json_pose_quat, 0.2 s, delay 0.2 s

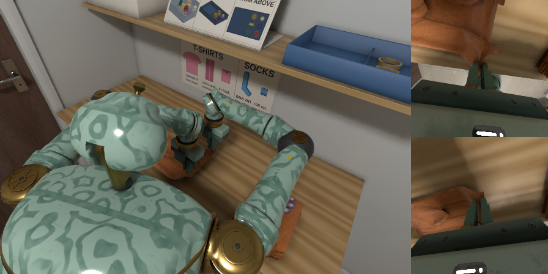R 549 -94 115, 0 -2 -100, -42 -91 1, 8. L 414 -40 117, 0 0 -100, -43 -90 0, 8. Base. Camera -62 -212 732, 72 17 -67, 27 -96 4
{"right": {"position": [0.549, -0.094, 0.115], "rotation": [0.008, 0.977, -0.214, 0.003], "gripper": 0.008}, "left": {"position": [0.414, -0.040, 0.117], "rotation": [0.001, -0.976, 0.220, -0.001], "gripper": 0.008}, "base": [0.000, 0.000, 0.000]}

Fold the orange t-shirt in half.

{"right": {"rotation": [0.008, 0.977, -0.213, 0.003], "gripper": 0.007}, "left": {"position": [0.414, -0.040, 0.116], "gripper": 0.006}, "base": [0.009, 0.019, 0.000]}
